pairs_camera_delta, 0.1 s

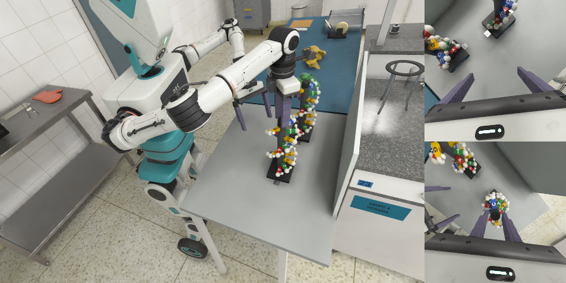R 232 -75 752, 20 70 68, 17 66 -73, 39. L 201 -91 1022, 33 85 41, -87 45 -22, 128. Base. Camera 780, -20 -71 -68

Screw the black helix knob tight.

R: position x=+0 y=+1 z=+1 rotation rx=-5.2 ry=-18.7 rz=-18.0 | L: position x=+0 y=+0 z=+0 | base forward=+0 left=+0 turn_left=+0.0
